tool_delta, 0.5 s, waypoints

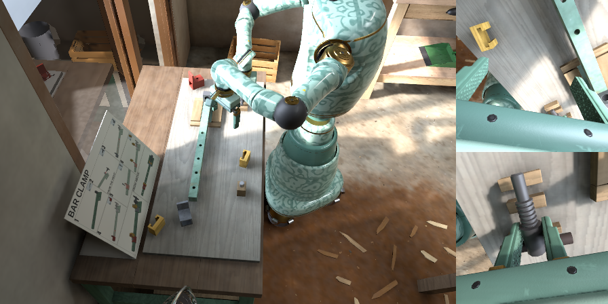R 69 1115 1199, 0 100 -1, -100 0 7, 26. L -6 973 934, 0 100 0, -65 0 76, 110. Base. Camera 1171, 0 79 62, 100 0 0

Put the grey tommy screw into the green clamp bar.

R475644390461500500490 L500500500499501500500 B500500500
